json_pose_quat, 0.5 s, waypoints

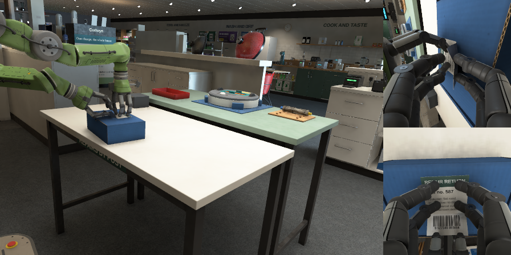R 595 -90 95, 3 0 -100, -1 -100 0, 22, tips 19 -19 146, 18 19 146, -18 19 146, -18 -19 146. L 529 -89 116, 87 -4 -49, -49 1 -87, 12, tips 19 17 146, 18 -11 145, -18 -11 145, -18 21 148. Base. Camera 87 -1178 389, 62 73 -28, 78 -63 7
{"right": {"position": [0.595, -0.090, 0.095], "rotation": [0.000, 1.000, -0.007, 0.013], "gripper": 0.022, "thumb": [0.019, -0.019, 0.146], "index": [0.018, 0.019, 0.146], "middle": [-0.018, 0.019, 0.146], "ring": [-0.018, -0.019, 0.146]}, "left": {"position": [0.529, -0.089, 0.116], "rotation": [0.346, -0.600, 0.622, -0.365], "gripper": 0.012, "thumb": [0.019, 0.017, 0.146], "index": [0.018, -0.011, 0.145], "middle": [-0.018, -0.011, 0.145], "ring": [-0.018, 0.021, 0.148]}, "base": [0.000, 0.000, 0.000]}

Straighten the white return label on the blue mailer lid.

{"right": {"position": [0.594, -0.090, 0.087], "rotation": [0.000, 1.000, -0.007, 0.011], "index": [0.018, 0.020, 0.147], "middle": [-0.018, 0.021, 0.147], "ring": [-0.018, -0.020, 0.147]}, "left": {"position": [0.517, -0.090, 0.118], "rotation": [0.347, -0.600, 0.623, -0.364], "gripper": 0.026, "thumb": [0.019, 0.020, 0.147], "index": [0.018, -0.021, 0.147], "middle": [-0.018, -0.020, 0.147], "ring": [-0.018, 0.019, 0.145]}, "base": [-0.001, 0.000, 0.000]}
